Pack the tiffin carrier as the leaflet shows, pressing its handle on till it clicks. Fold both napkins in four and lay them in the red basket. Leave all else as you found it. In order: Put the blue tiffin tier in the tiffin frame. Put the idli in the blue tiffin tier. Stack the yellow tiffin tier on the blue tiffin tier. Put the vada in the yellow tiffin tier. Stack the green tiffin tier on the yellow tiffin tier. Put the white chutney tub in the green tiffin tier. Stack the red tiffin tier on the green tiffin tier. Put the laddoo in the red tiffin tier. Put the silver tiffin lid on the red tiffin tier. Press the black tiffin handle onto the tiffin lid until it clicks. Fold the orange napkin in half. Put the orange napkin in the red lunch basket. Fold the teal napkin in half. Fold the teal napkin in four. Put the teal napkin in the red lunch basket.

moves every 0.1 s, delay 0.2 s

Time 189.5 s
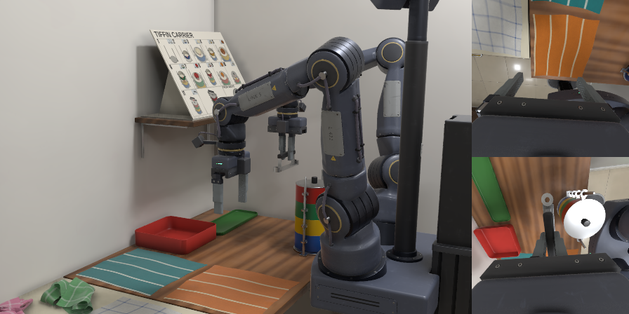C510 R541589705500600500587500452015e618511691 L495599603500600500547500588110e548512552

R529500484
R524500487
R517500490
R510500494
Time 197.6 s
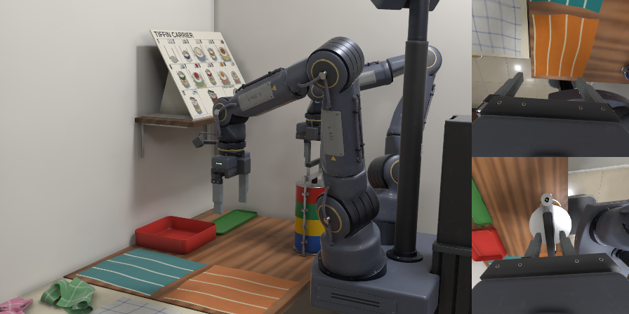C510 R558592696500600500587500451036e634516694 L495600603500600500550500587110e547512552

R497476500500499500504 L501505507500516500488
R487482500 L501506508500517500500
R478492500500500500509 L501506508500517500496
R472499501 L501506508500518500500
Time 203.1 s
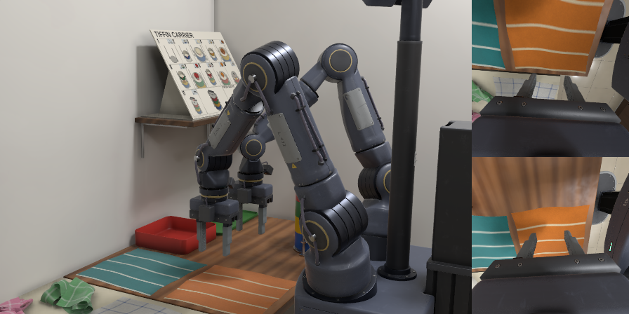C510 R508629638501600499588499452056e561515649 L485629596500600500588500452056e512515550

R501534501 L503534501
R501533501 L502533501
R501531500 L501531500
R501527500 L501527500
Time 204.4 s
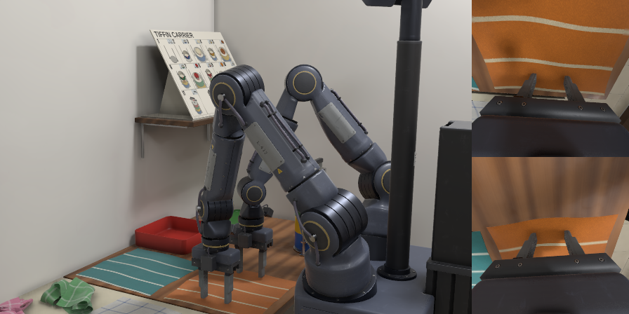C510 R508656639500600500588500452056e542527645 L486656597500600500588500452056e499526568

R501502500 L501502500
R501502500 L500502500
R500502500 L500502499
R501502500 L501502499
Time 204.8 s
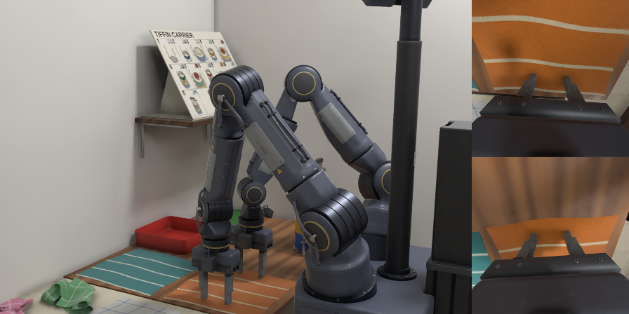C510 R508657639500600500588500452056e541527645 L486657597500600500588500452056e499526568

R501503500
R501503500 L501501500
R501502500 L501502500
R501503500
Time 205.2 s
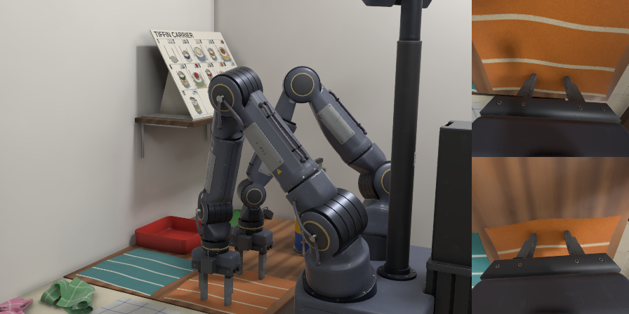C510 R508658639500600500588500452056e541528644 L486658596500600500588500452056e498527569

L501503500
R501502500
hold
L501502500
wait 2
R501502500500500500496 L501502500500500500495
hold
R501502500500500500496
hold
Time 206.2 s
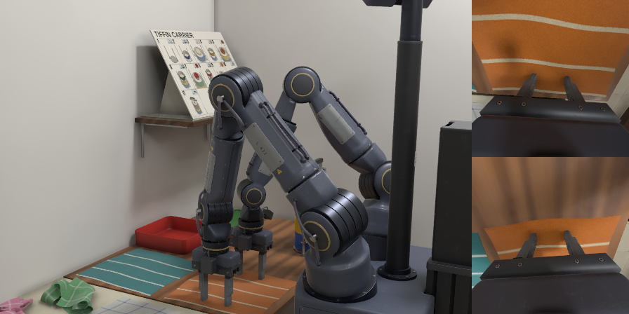C510 R508658639500600500588500452056e541528645 L486658596500600500588500452056e498527569

L501501500
R501501500
R501502500500500500495 L501501500500500500496
hold
L501502500
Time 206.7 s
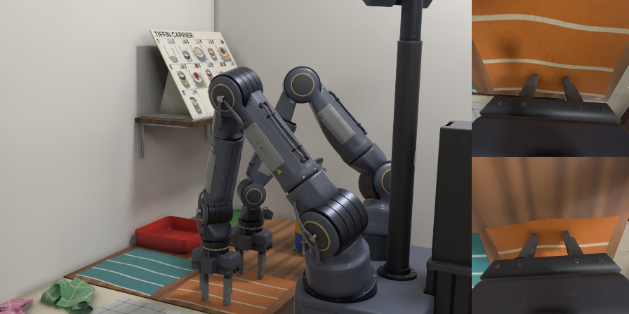C510 R508658639500600500588500452048e541528645 L486658597500600500588500452047e498527569

hold
R501501500500500500495 L501502500500500500495
R501502500 L501501500
hold
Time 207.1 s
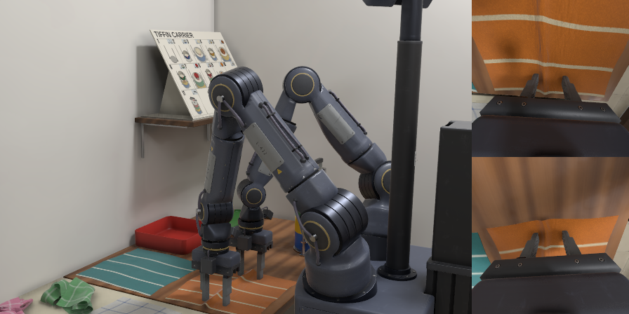C510 R508658639500600500588500452043e541528645 L486658597500600500588500452043e498527569

hold
R501502500500500500496 L501502500500500500496
hold
hold
hold
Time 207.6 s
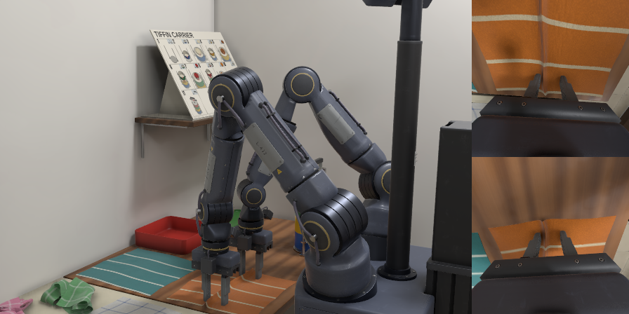C510 R508658639500600500588500452039e541528645 L486658597500600500588500452039e498527569

R501502500500500500495 L501501500500500500495
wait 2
L501502499
R501502500500500500496 L501502499500500500496
hold
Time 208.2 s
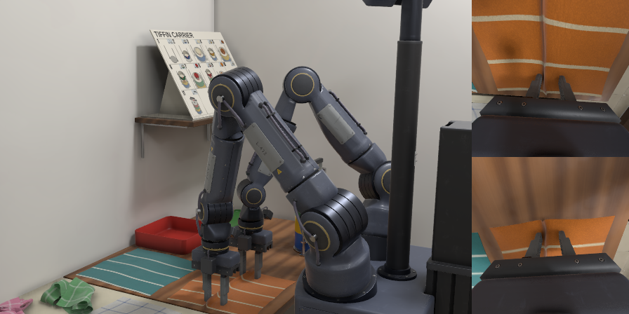C510 R508658639500600500588500452034e541528645 L486658597500600500588500452034e498527569

L501501500
hold
R501502500500500500495 L501502500500500500495
hold
hold
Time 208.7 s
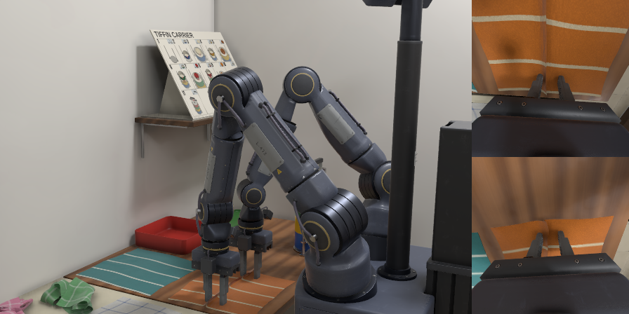C510 R508658639500600500588500452026e541528645 L486658597500600500588500452025e498527569

hold
R501502500500501500496 L501501499500500500496
hold
R501502500500500500500
L501502500
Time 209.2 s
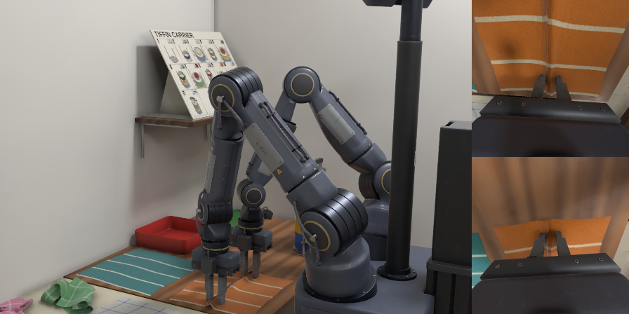C510 R508658639500600500588500452022e541528645 L486658597500600500588500452021e498527569

R502502500500500500495 L501502500500500500495
hold
hold
hold
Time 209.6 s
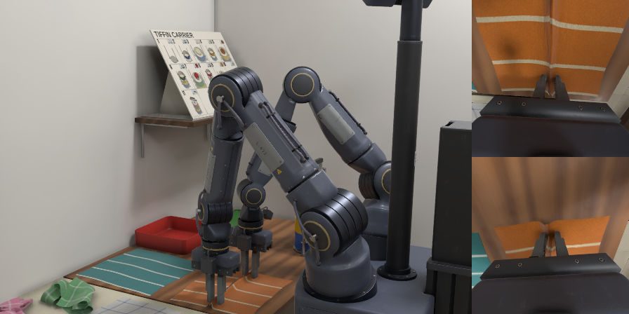C510 R508658639500600500588500452017e541528645 L486658597500600500588500452017e498527569

R501502500500500500495 L501501499500500500496
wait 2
L501502500
R501502500500500500497 L501502500500500500496
hold
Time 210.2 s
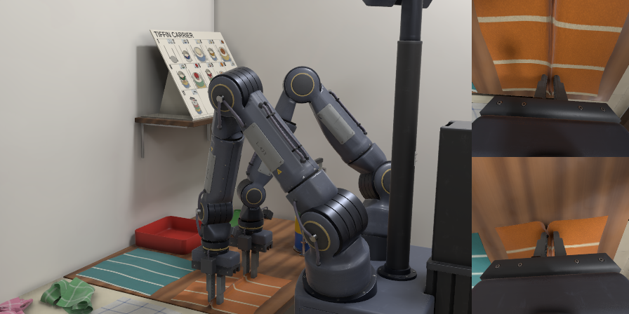C510 R508658639500600500588500452013e541528645 L486658597500600500588500452013e498527569

hold
hold
R501502500500500500497 L501501499500500500497
hold
R501502500500500500504 L501502499500500500505
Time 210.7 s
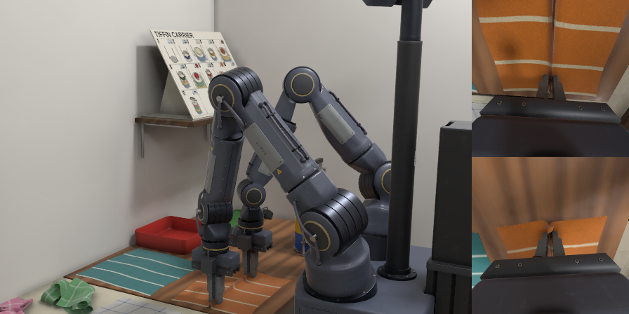C510 R508658639500600500588500452004e541528645 L486658597500600500588500452003e498527569

hold
R501502500500500500495 L501502499500500500495
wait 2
L501501499
hold
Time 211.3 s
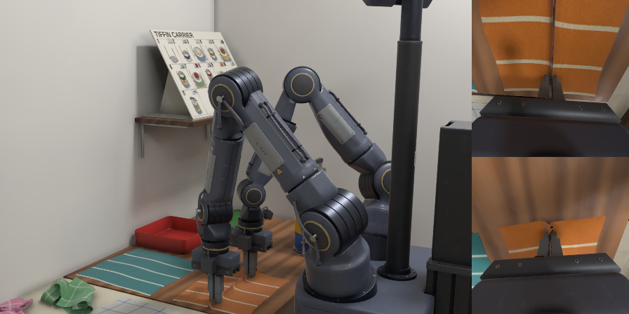C510 R508658639500600500588500452004e541528645 L486658597500600500588500452005e498527569

L501502500
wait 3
L501501499
hold
hold
R501500500 L501499500
R501497500 L501496500
R502492500 L501492500
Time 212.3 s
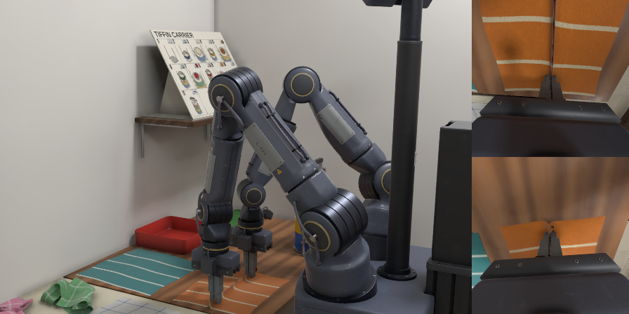C510 R508658639500600500588500452002e541528645 L486658597500600500588500452002e498527569

R502488499 L501488499
R501484499 L502484499
R501482500 L501482499
R502480500 L502480499499501500500
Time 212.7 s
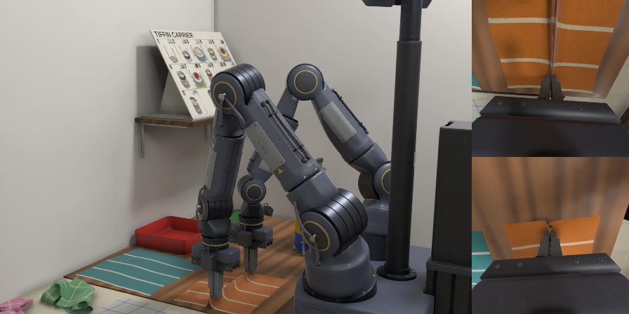C510 R508654639500600500588500452002e544525645 L486653597500600500588500452002e500524565

R503480499 L502480499
R504480498 L504479498
R505480498 L505481498
R505480498 L505481498
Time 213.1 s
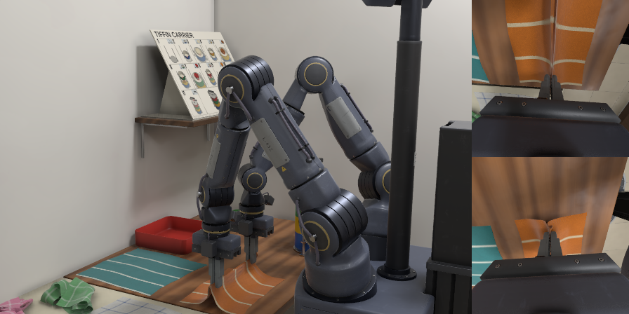C510 R509645638500600500588500452002e551521645 L487645596500600500587500451002e505520559

R505481498 L505481497
R506481497 L506480497
R506481497 L506481497
R506481497 L506481497
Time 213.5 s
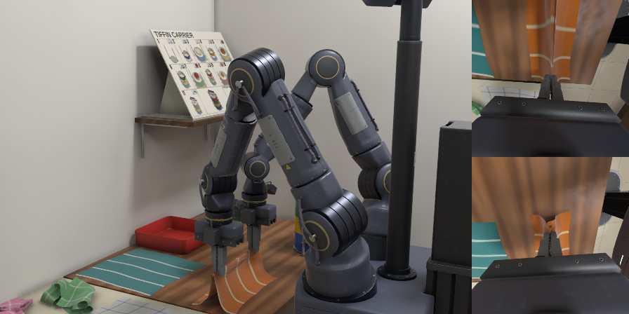C510 R511638637500600500588500452002e558516646 L489637595500600500587500451002e510516553

R506483497 L506483497
R506485497 L505485497
R504488498 L504488498
R503492499 L503491499
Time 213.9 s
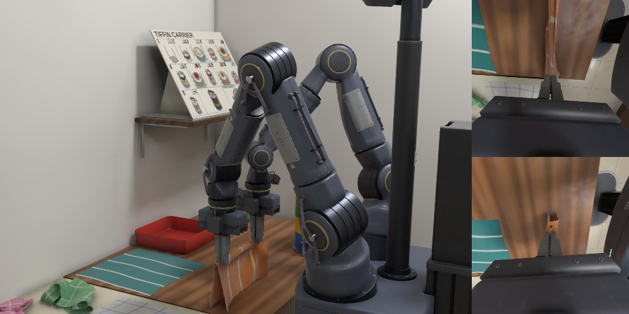C510 R513631636500600500588500452002e564513646 L491630594500600500587500451002e515514547

R502495499 L503495499
R502497499 L502497499
hold
hold
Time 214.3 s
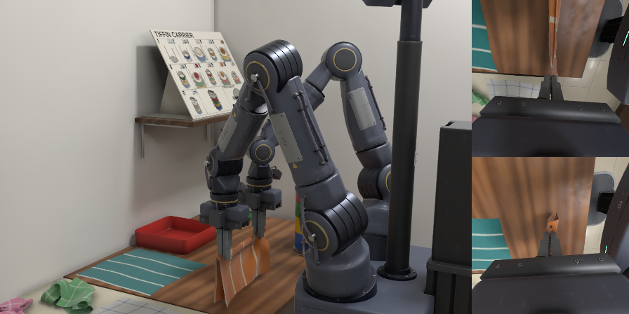C510 R514628636500600500588500452002e567513647 L492628594500600500587500451002e516513545

hold
hold
hold
hold
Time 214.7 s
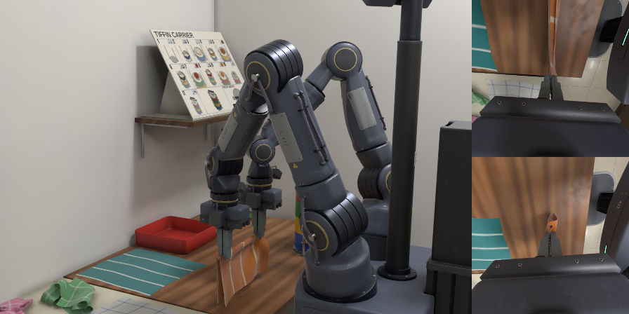C510 R514628636500600500588500452002e567513647 L492628593500600500587500451002e517513545

hold
hold
hold
hold
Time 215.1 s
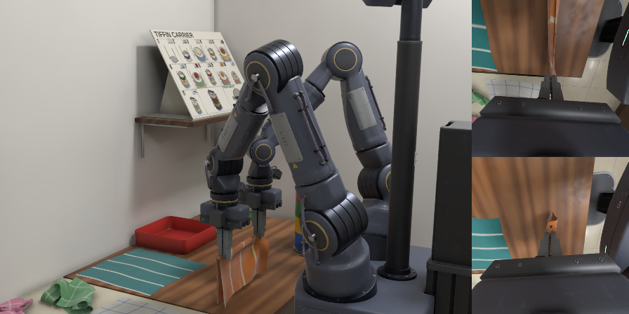C510 R514628636500600500588500452002e567513647 L492628593500600500587500451002e517513545

hold
hold
hold
hold
hold
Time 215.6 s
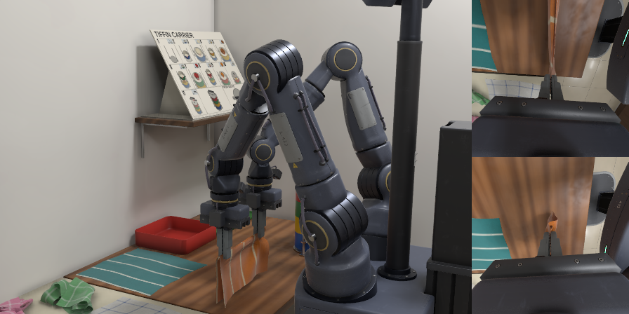C510 R514628636500600500588500452002e567513647 L492628593500600500587500451002e517513545

R499500501500500499500 L499501501499500499500
R498502502499500498500 L497502502499500497500
R495504504497500495500 L494504503498500495500
R493505505496500494500 L493505504497499494500
R491506506495500492500 L491506506495499493500
R490507506495500491500 L490507507495500491500
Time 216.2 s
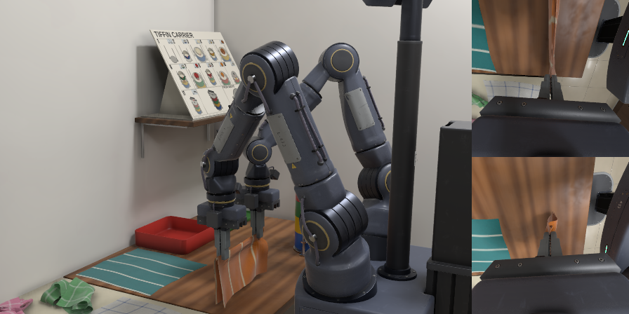C510 R512629637505600497587495452002e562515648 L490629594505600498587494451002e512515548

R489508506495500491500 L489508506495500491500
R489509506495500491500 L489509506495500491500
R489509506495500491500 L489509506495500492500
R489509507496500492500 L489510506496500492500
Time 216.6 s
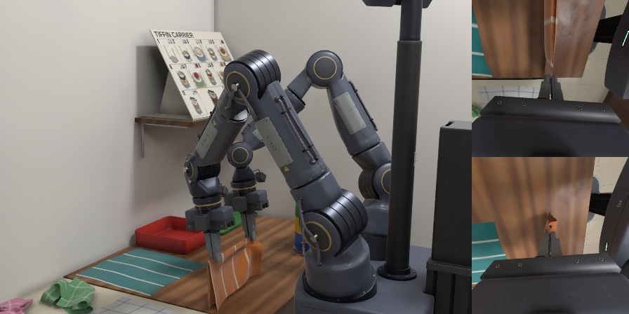C510 R507633639517598490586481453002e552521651 L485632597517598490586480453002e503521556

R490510506496500493500 L490510506496500493500
R490511506496500493500 L490510506496500493500
R490511506496500493500 L490510506496500493500
R489511506496500493500 L489511506496500493500
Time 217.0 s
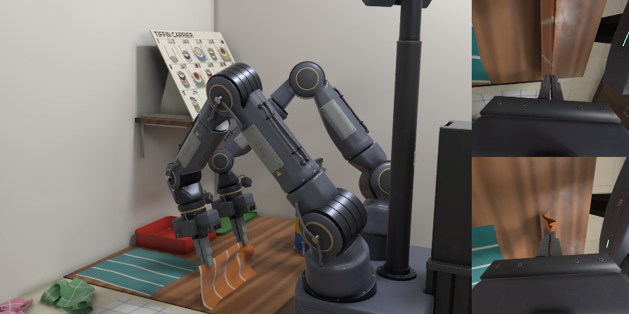C510 R503637642528595484583468454002e542528654 L481637600528595484583468454002e495528563

R490510506496500493500 L490511506496500493500
R490511506496500493500 L490511506496500493500
R490511506496500493500 L490511506496500493500
R490511506496500493500 L490511506496500493500
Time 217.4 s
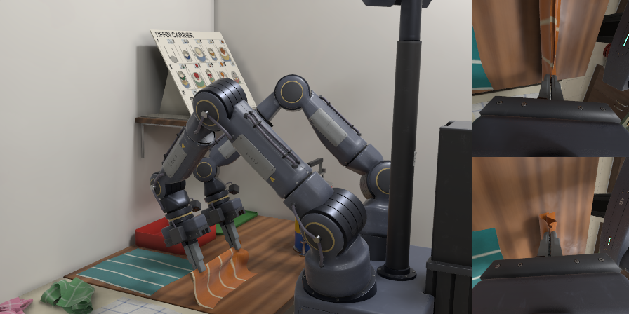C510 R498641644538590479579457457002e534538657 L476641602538590479579457457002e488536569

R490511506497500494500 L490511506497500494500
R490511506497500495500 L490511505497500495500
R490512506497500495500 L490512505497500495500
R490512506497500495500 L490512506497500495500
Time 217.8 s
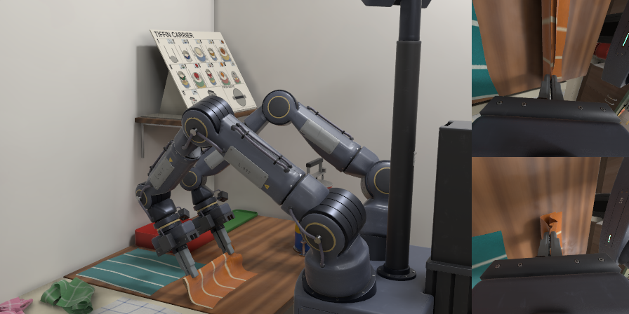C510 R493646647546585475575447459002e527548658 L471646605546585475574447459002e482546575

R490512506498500495500 L490512506497500495500
R490511506498500495500 L490511506498500495500
R491510505498500496500 L491510505498500496500
R494508504498500497500 L493508504498500497500
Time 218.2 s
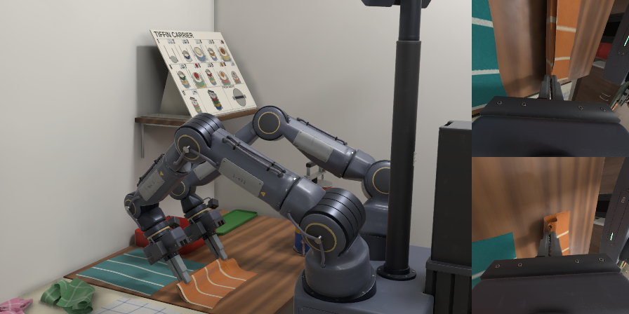C510 R489651650552580472570441461002e521560660 L467651607552580471570440461002e478557579

R497505502498500498500 L496505502498500498500
R498503502499500498500 L497503501
R499501501 L499501501500500499500
hold
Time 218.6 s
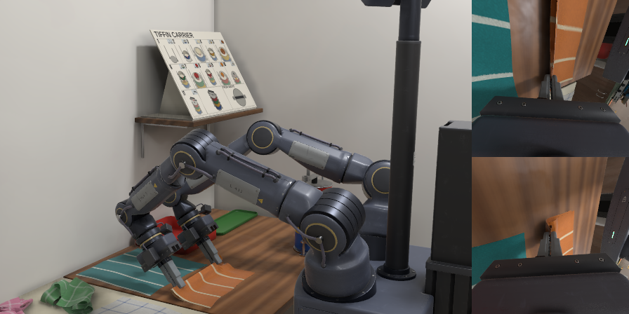C510 R486654651556577469568436463002e519567660 L464654609556577469568436463002e477563582

hold
hold
hold
R501499500500500500512 L501499499500500500512
hold
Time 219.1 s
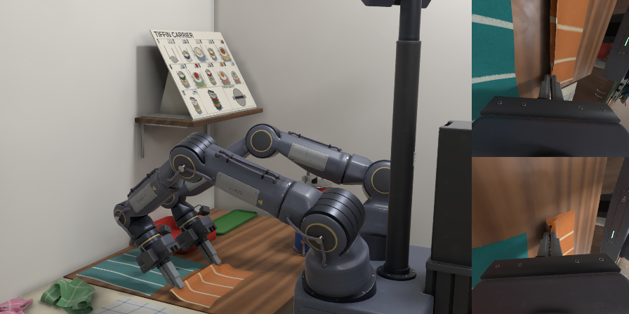C510 R485655651556577469567436463002e518567660 L464655609556577469567436463002e476564582

hold
hold
hold
hold
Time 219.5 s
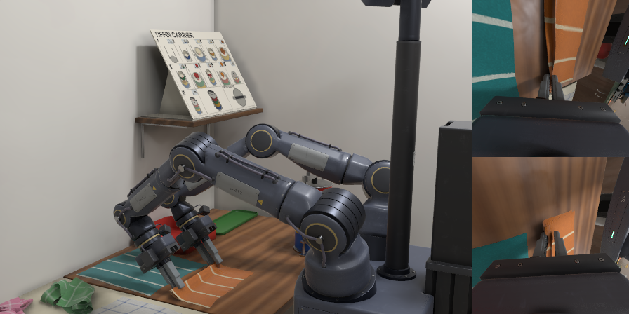C510 R485655651556577469567436463014e518567660 L463655609556577469567436463014e476564582

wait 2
R499499500 L499499501
R497499502 L497498503
R493499504 L493498504
R490498506 L491497506
R489496506499500500500 L489497506
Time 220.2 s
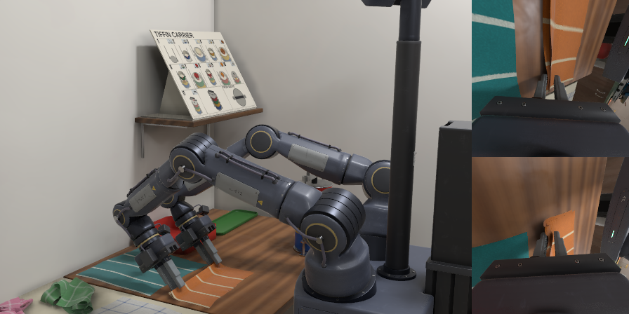C510 R484654652556577469567436463014e518569660 L462654610557576469567436463014e476566583

R489495506 L489496507499500501500
R490493506500500501500 L489493506500500502500
R491491506501500502500 L490490506501500502500
R492489505502500503500 L491488505502500503500
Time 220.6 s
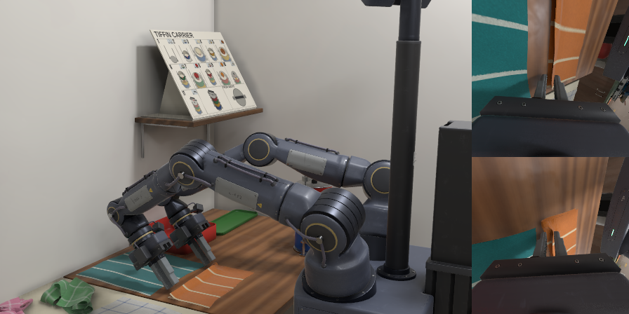C510 R479653654556576469567436463014e517575660 L457653613556577469567436463014e476570585

R493488504502500504500 L493487504502500504500
R495487503502500504500 L495487503502500504500
R496488503502500504500 L496488503502500503500
R497491502 L498492502501500502500
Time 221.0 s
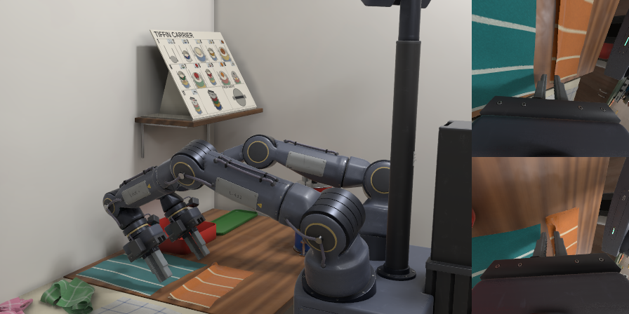C510 R476649657553580471570440462014e517573660 L454649615552580471570440462014e477567585

R498494501501500501500 L498494501501500502500
L500497500
hold
hold
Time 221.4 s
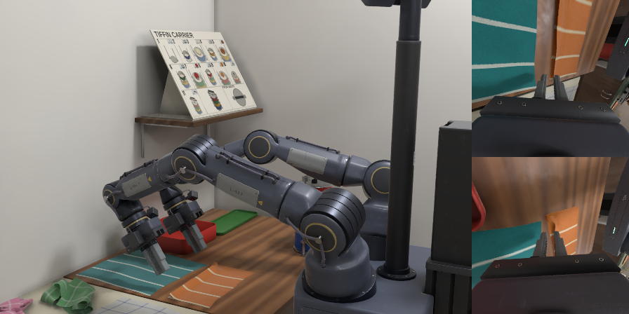C510 R474646657551582472572442461014e517571660 L452646615550582472572443461014e477565584

L501499500
R502499499500500501500
R502498498500498502500 L500499499
R502496497500496503504 L499498499500500501503
R503496494499493505500 L498497498501500502500
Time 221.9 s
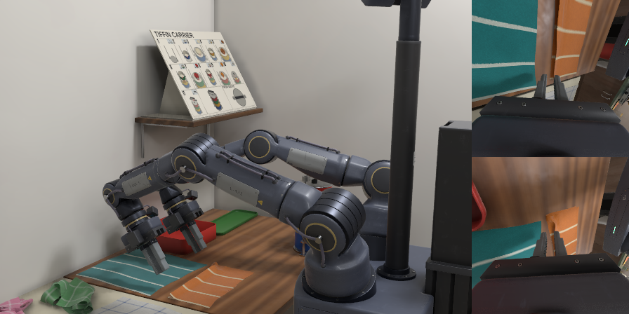C510 R474646657550582472572443461014e518570660 L452646615550582472572443461014e477565584

R504495492498490506507 L497496497502500503506
R504493489498487508500 L496495496502500504500
R504491488498485509511 L495495496502500505510
R504491488498485510500 L495495497503500505500
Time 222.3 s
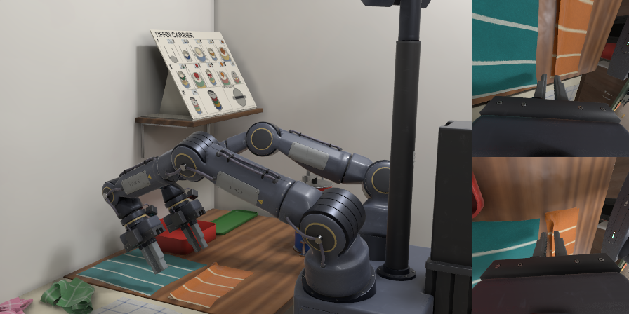C510 R475644655547585476580447471018e520562658 L451644615548584474574446460019e477562583

R504492488497485510503e510478499 L495494497503500505503
R504492487497485510500e510479500 L494494497503500504500
R504491487498485509504e510480498 L494495497502500504503
R503491487498485509500 L494495496502500505500
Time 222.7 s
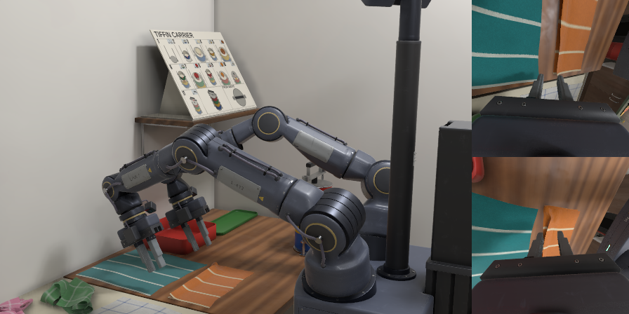C510 R476641650539590482591459491028e524552657 L448643613542588477577452458027e478558580

R504492487498484510503 L494494496502500505503
R504492487497484510500 L495494496503500505500
R504493487498485510504 L495495496503500504504
R504494488498485509500 L494495497502500505500
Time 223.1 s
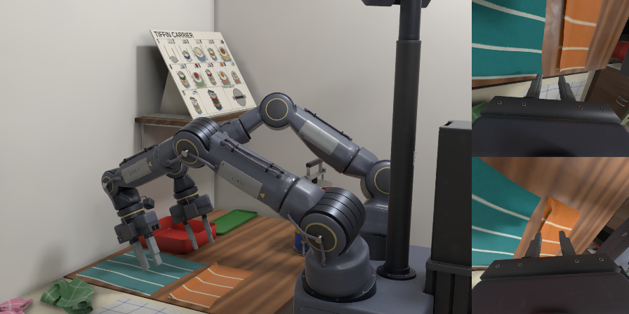C510 R477638644530595488595471512035e529543655 L445641612536591480580458457033e479554577

R504495487498485509503 L494494497502500505503
R504496488498484508500 L495494497503500505500
R505497488499484507503 L495494497503500504503
R505497488500483507500 L494495497502500504500
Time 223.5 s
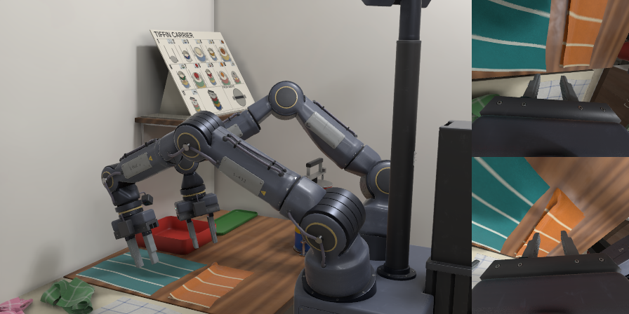C510 R478636639520597490593484534042e534537655 L443639611530594483582465455040e480550575

R505498488500483506500 L494495497502500504504
R506499488501483505500 L495494496502500505500
R506500488501483505505 L494494496503500505503
R506500489501483505500 L494494496503500505500
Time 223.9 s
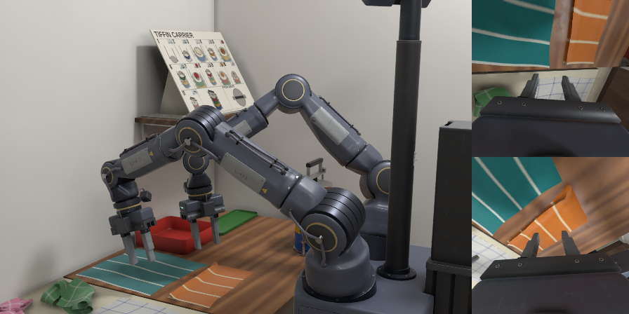C510 R480635634513599494583493556045e537534654 L440637609525596486584472454047e481547572

R506501488501483505503 L494495497503500504503
R506502488501483505500 L495494497502500504500
R506502489500483505500 L495494497502500504500
R505501491500485505500 L495495498502500504500
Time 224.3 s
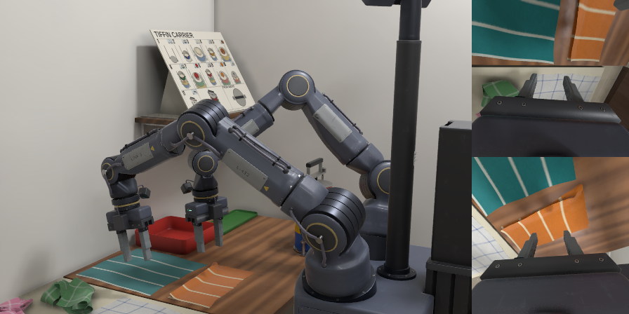C510 R482636629507600498567497574053e538531652 L437635608518598490586479453053e482544569

R504501492501488504503 L496495498502500504503
R503500493501492503500 L498497498
R503500496500495502500
R502500499500497501500 L500499500500500501500
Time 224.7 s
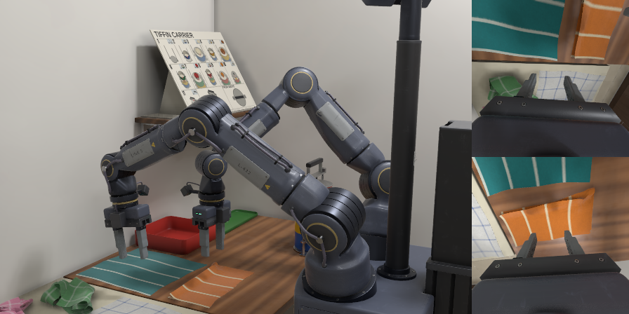C510 R484637626501600500551500586056e540530651 L435633607513599493587485453056e483541567

R502500500
L501498500
hold
hold
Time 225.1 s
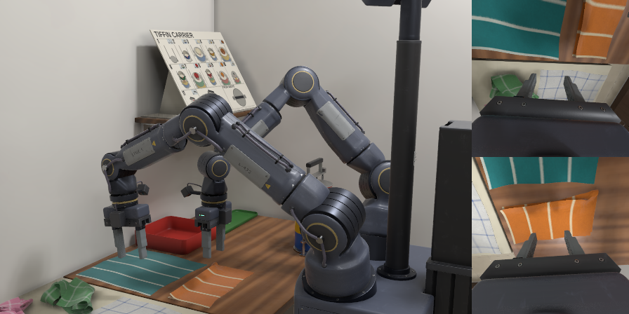C510 R484637625500600500548500588056e540529651 L434633607512599493587486453056e483541567

hold
R501503500
R501508500
R500515501
R500520501500499500503
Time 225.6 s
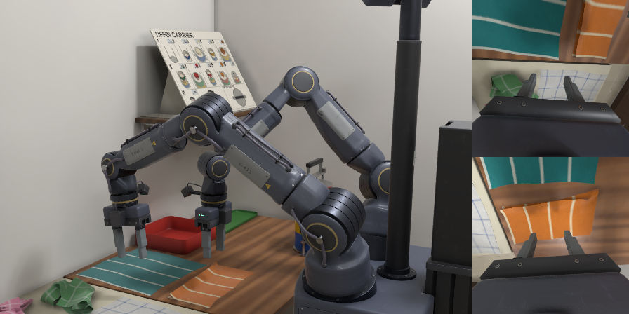C510 R484638625500600500548500588056e539530651 L434633607512599493587486453056e483541567

R500525500
R500528499500499500500
R500526500500499500500
R500521500
